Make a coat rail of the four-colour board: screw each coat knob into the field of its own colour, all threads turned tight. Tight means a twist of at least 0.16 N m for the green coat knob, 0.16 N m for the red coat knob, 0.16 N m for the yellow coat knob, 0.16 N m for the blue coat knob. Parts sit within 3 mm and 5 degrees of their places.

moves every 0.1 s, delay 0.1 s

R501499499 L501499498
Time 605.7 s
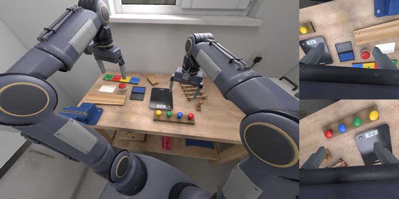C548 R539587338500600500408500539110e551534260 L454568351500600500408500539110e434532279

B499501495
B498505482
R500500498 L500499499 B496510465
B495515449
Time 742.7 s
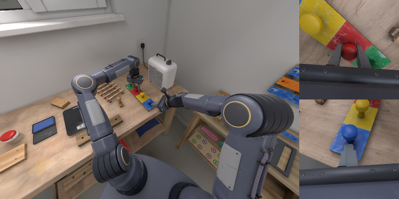C548 R502634358432564536547500588000e557545279 L471632395500600500412500547032e425572332

L500501499500560500500e496512504
L500501499500560500500
L500501499500559500500e496512504
L500501499500560500500
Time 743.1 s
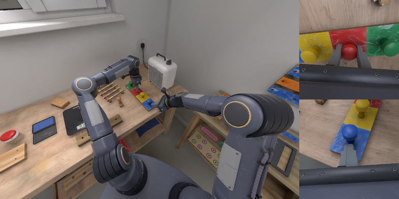C548 R502634358432564536547500588000e557545279 L471632395500600500476500597032e423575333

L500501499500559500500e496511504
L500501499500559500500
L500501499500560500500e497512504
L500501499500560500500
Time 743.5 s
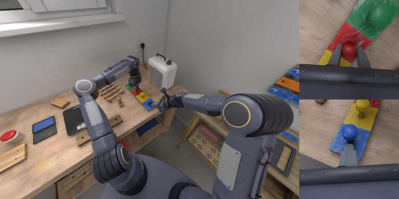C548 R502634358432564536547500588000e557545279 L471632395500600500555500584032e422580334

L500501499500555500500
L500501499501545500500e498508503
L500501499501531500500
L500501499500516500500
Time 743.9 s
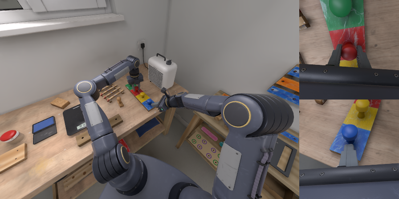C548 R502634358432564536547500588000e557545279 L471632395500600500596500529032e421582335

hold
hold
L500501499500500500510
hold
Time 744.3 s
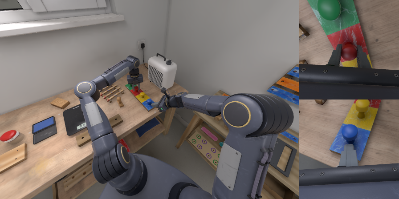C548 R502634358432564536547500588000e557545279 L471632395500600500598500521032e421582335

hold
hold
L501499499500498500500
L501499498500486500500
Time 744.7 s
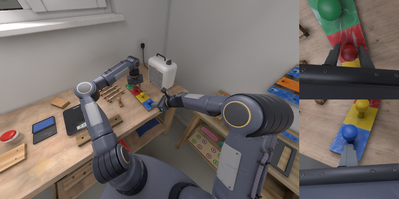C548 R502634358432564536547500588000e557545279 L471633395500600500598500522042e421583335

L501499499500473500500
L501498499501458500500e501495498
L501498499500448500500
L500499498500443500500
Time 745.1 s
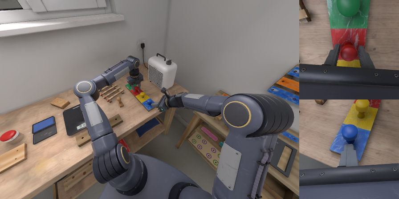C548 R502634358432564536547500588000e557545279 L471632395500600500566500575042e422580334

L500499499500441500500e503492498
L500499499500440500500
L500499499500441500500e503494499
L500499499500441500500
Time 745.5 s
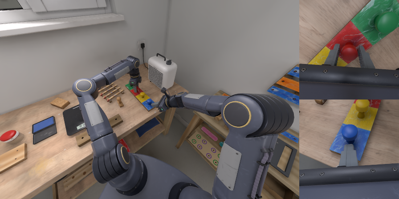C548 R502634358432564536547500588000e557545279 L471633395500600500499500600042e423576333

L501499499500440500500
L501499499500442500500e504492497
L501498499500441500500
L500499498500440500500e504493498
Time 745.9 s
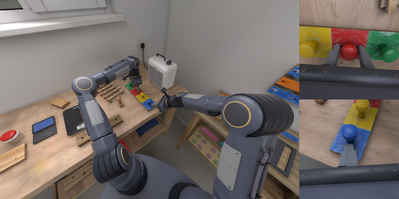C548 R502634358432564536547500588000e557545279 L471633395500600500425500566042e425573332

L500499499500442500500
L501499499500441500500
L501499499500442500500e506492498
L501499499500440500500
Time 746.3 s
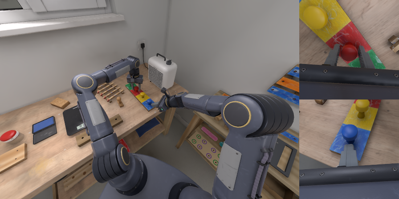C548 R502634358432564536547500588000e557545279 L471633395500600500401500490042e427569331

L500499499500441500500e504493497
L500498499501442500500
L500499499501442500500
L501499498500441500500e506493497
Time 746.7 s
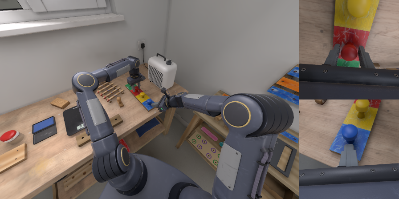C548 R502634358432564536547500588000e557545279 L471633395500600500441500419042e429565329

L501499499500441499500
L500499499500440500500
L500498499500443500500e507493498
L501499499500451500500
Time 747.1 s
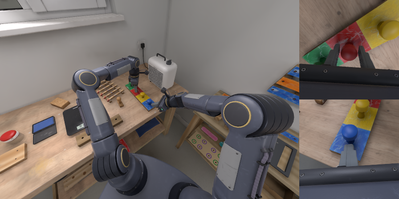C548 R502634358432564536547500588000e557545279 L471632395500600500519500402042e432562328

L500499499500462500460
L500499499500478500460
L500499499501492500460
L501499499
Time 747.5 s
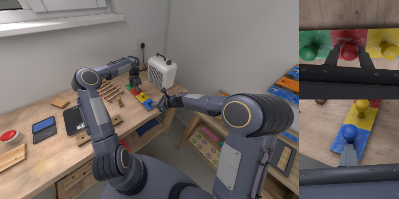C548 R502634358432564536547500588000e557545279 L471632395500600500553500415032e433560327

L501499499500500500490
L501499499500500500490
L501499499500502500490
L501500499500514500500
L501500499500529500500e495506503
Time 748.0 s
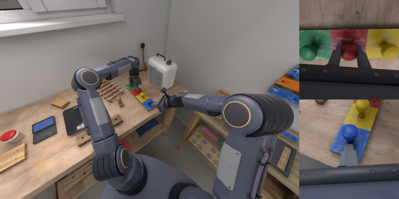C548 R502634358432564536547500588000e557545279 L471632395500600500546500411032e433560328

L500500499500545500500
L500501499500557500500e492510504
L500501499500563500500
L500501499500562500500e492511504
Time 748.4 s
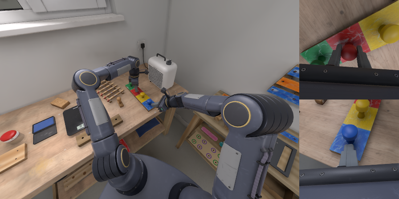C548 R502634358432564536547500588000e557545279 L471633395500600500476500403032e430564329

L501501499500564500500
L501501498500563500500e492512504
L501501498500563500500
L500501498500562500500e493512504
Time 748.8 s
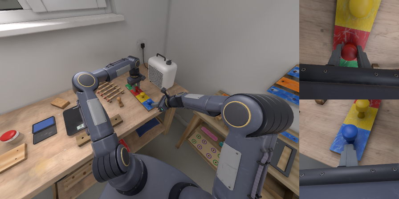C548 R502634358432563536547500588000e557545279 L471632395500600500409500457032e428567330

L500501498500564500500
L500501498500564500500e493512504
L501501499500563500500
L501501499500563500500e495512505
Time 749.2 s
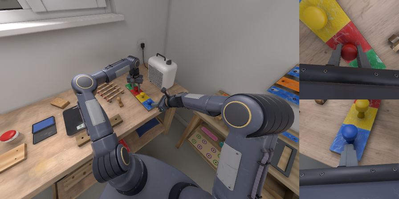C548 R502634358432564536547500588000e557545279 L471632395500600500406500533032e425571332

L500501499500564500500
L500501499500563500500e495512504
L500501499500563500500
L500501499500562500500e496512504
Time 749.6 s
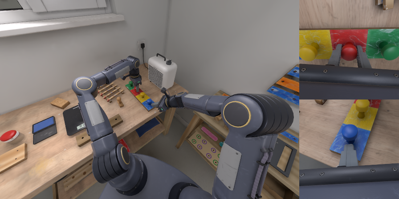C548 R502634358432564536547500588000e557545279 L471633395500600500467500594032e423576333

L500501499500564500500
L500501499500564500500e496512503
L500501499500563500500
L500501499500561500500e497511503
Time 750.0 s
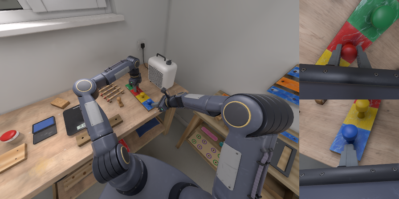C548 R502634358432563536547500588000e557545279 L471633395500600500552500585032e422579334

L500501499500552500500
L500501499500539500500
L500501499501526500500
L500501499500519500500e499506502
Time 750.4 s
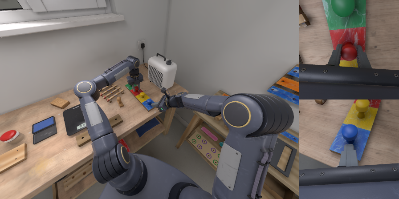C548 R502634358432564536547500588000e557545279 L471633395500600500593500536032e421581335

L501500498500513500500
L500500498500508500500
hold
hold
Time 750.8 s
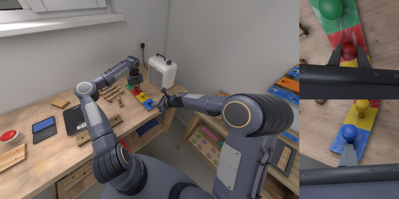C548 R502634358432564536547500588000e557545279 L471633395500600500597500522032e421582335

L500500499500501500518
hold
hold
hold
L501500499
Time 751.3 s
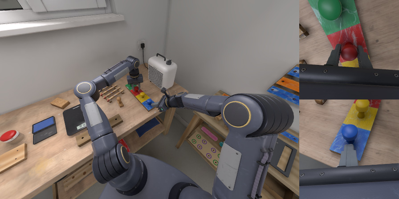C548 R502634358432564536547500588000e557545279 L471633395500600500598500522049e421583335

hold
R501503498 L501498499
R501499498 L501494499
R501492498499500499510 L500487499
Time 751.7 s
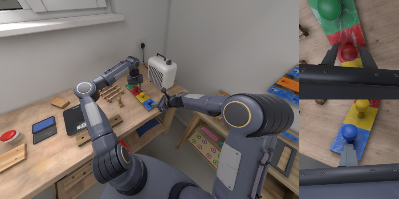C548 R502634357432564536547500588000e557545278 L471632395500600500598500522050e421582335

R501479497500500499507 L499476498
R502466494500500500517 L496465497500500501509
R506456488 L490457495
R509453483500500500524 L483454494500500500517e503473486
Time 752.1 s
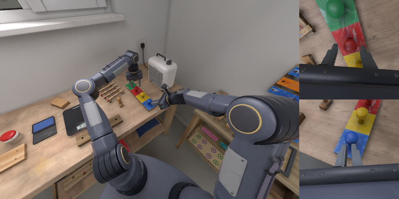C548 R503622355432564536547500588004e557540271 L469620394500600500598500521050e423576333

R511453480 L478453493e503468482
R512456478500500500531 L477455493500499500513e504471483
R510467482 L482466494e504479487
R507479488 L488479496e504485491
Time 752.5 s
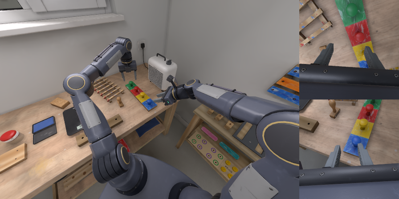C548 R508605348432564536547500588040e559533257 L461603392500600500597500522070e424565326

R504490494 L494490498
hold
R500499499
hold
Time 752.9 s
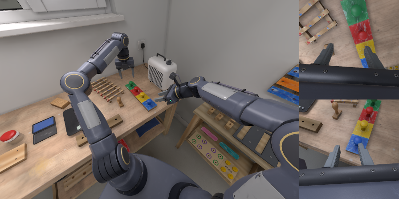C548 R509603347432564536547500588040e560532255 L459601392500600500597500522070e424562325

hold
hold
L501499498
hold
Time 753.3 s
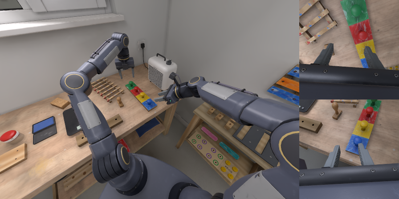C548 R508603347432564536547500588040e560532255 L459601392500600500597500522070e424562325

L501499498
hold
hold
hold
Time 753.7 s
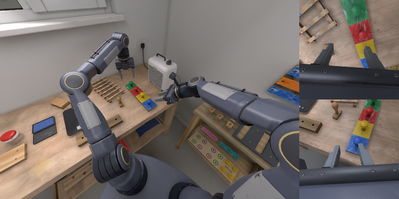C548 R508603347432564536547500588040e560532255 L459601392500600500597500522070e424562325

done
